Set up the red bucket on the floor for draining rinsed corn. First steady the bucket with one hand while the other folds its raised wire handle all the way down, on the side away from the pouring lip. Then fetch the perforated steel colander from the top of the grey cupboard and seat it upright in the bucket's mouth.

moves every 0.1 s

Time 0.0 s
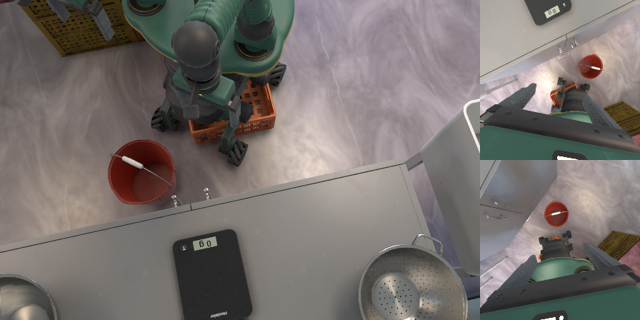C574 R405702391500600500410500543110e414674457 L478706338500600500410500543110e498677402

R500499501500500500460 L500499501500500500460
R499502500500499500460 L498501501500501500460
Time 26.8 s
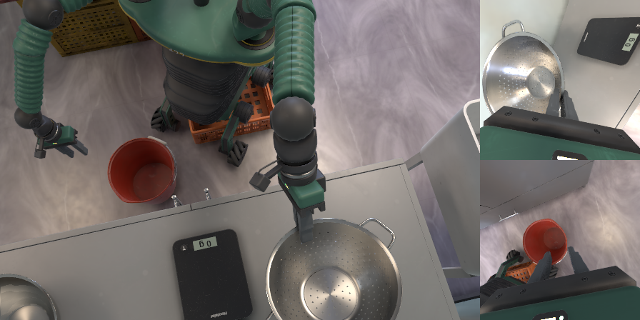C574 R352830353516598490402514487040e371711411 L524701270514577438473563573007e519668388

R496498502 L448475523501515500500
R496498503 L448478524502515500500
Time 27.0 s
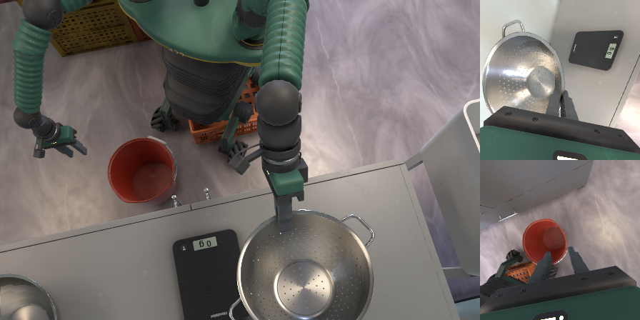C574 R352830353516598490402514487040e371711411 L514696274507578438481562576007e517665392

R495498503 L449483526502515500500
R494499504 L448488528502515499500
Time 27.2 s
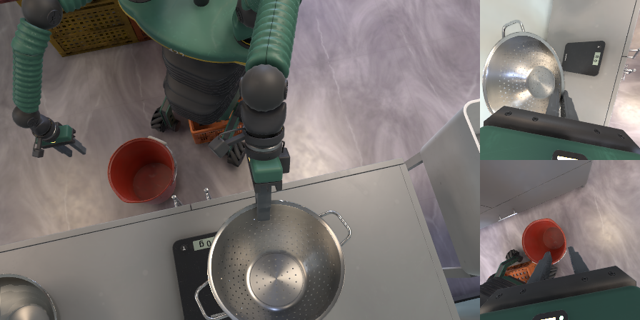C574 R351830353516598490402514487040e371711411 L503693279500580439490560579007e515664394

R495499504 L449494530502516499500
R496499503 L449499532502517499500
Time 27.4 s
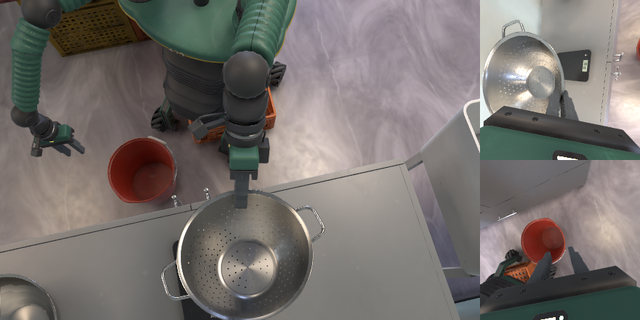C574 R350830354516598489402514487040e370711412 L492692285494581442500559581007e513662398

R495498503 L451502533502517500500
R494498504 L452504534502517500500
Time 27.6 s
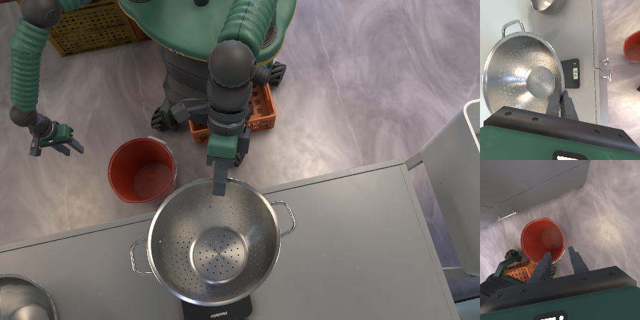C574 R349830354516598489402514487040e369712412 L482693292487582444510557582007e511660402

R493499504 L454510533502517499500
R493499504 L457516532502516499500
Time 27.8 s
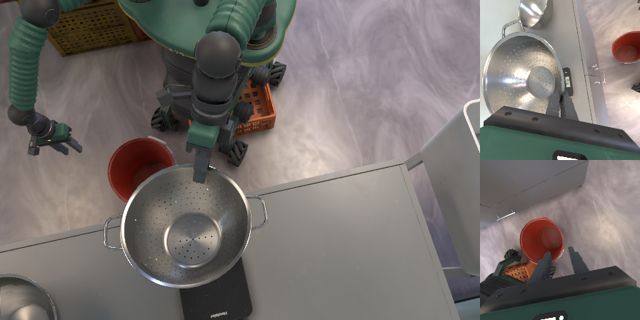C574 R347830355516598489402514487040e369712412 L472695299480583448521555581007e510659406

R492499505 L461525531502516499500
R492498505 L465531531502515499500
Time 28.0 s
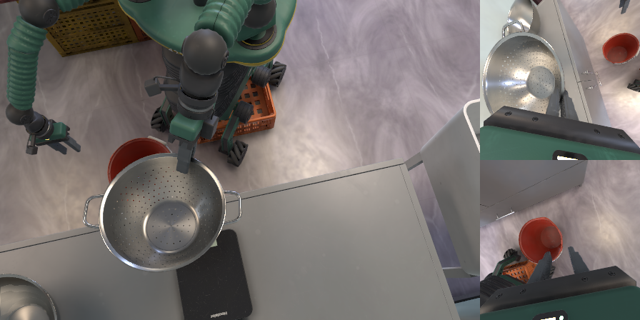C574 R345831356516598490402514487040e368712413 L463701305475585453531553579007e508658410

R494498504 L467534531502514499500
R495498503 L468536531502514499500
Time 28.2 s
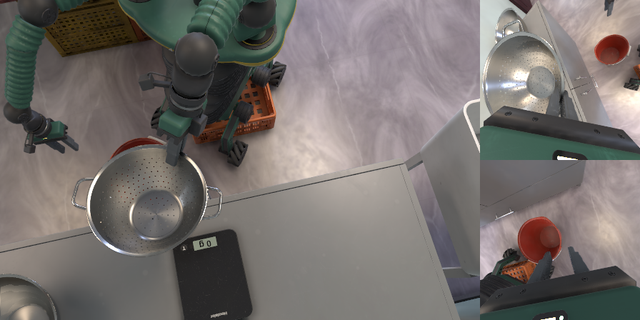C574 R344831357516598489402514487040e367713414 L458707310472585456538552577007e506657413

R494498503 L470538530502514499500
R493498504 L473540528502513499500
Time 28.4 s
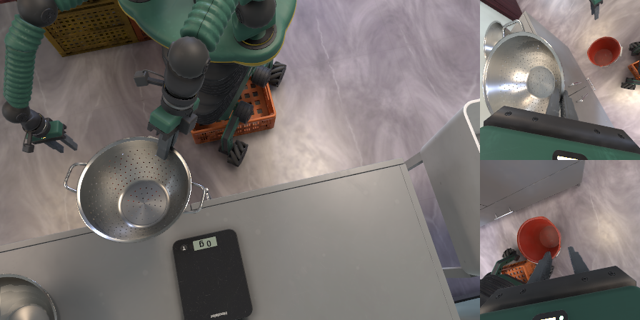C574 R343830357516598489402514487040e367713414 L450717318468587462548549572007e505657415

R492498505 L476543526502512499500e504501494
R492498505 L479546524501512499500e507502489
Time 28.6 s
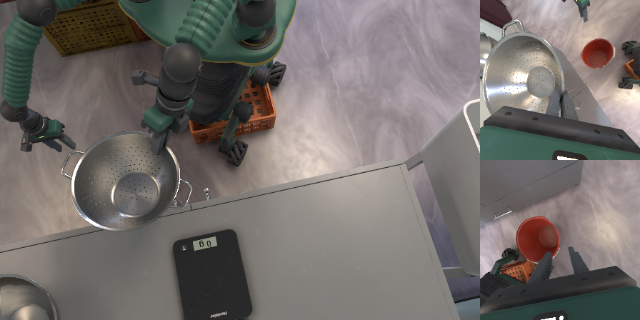C574 R341830358516598489402514487040e366713415 L444727323466588467555547569007e505657414

R494498504 L481547522501511500500e507503485
R495498503 L482548522501511500500e506505480
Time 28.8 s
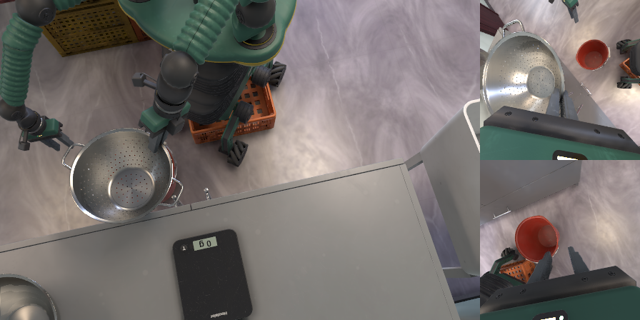C574 R339830359516598489402514487040e365713415 L440737328464589471561546564007e507657411

R494498503 L483548521501510500500e506507475
R493499504 L484549520501509500500e504509471
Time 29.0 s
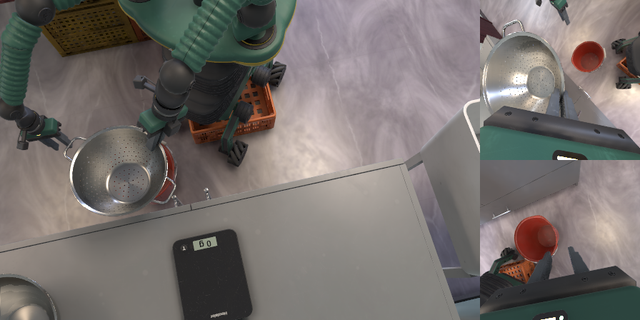C574 R338830360516598489402514487040e365714415 L436748332463589475566545560007e508659406

R493499504 L485550519501509500500e501511468
R494498504 L486551518501509500500e497513466
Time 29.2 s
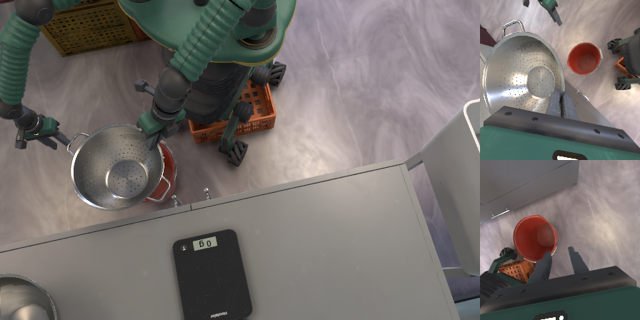C574 R336831360516598489402514487040e364714416 L433759336462590478570544556007e508661400

R495498503 L487552517501508500500e492516466
R496498503 L488552516500508500500e487518466
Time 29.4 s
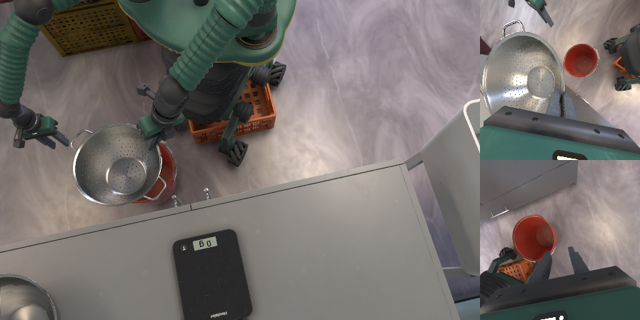C574 R335830361516598489402514487040e363715416 L430770339461590482574543552007e507664393

R496499503 L489552516500508499500e483520467
R495498503 L489552515500507499500e478522468
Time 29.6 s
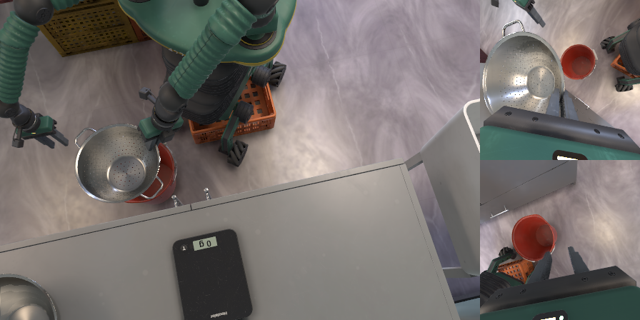C574 R334830361516598489402514487040e363715417 L427782343461591484577542548007e503668386

R495498503 L490553515501507500500e474524470
R495498503 L491553514501507500500e471527472
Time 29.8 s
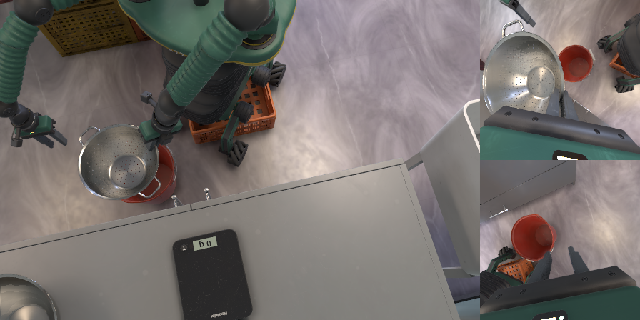C574 R333831362516598489402514487040e362715417 L425791345461591487579541545007e498673380

R496498503 L492553512500506500500e468530474
R496498503 L492554512500506500500e467533477
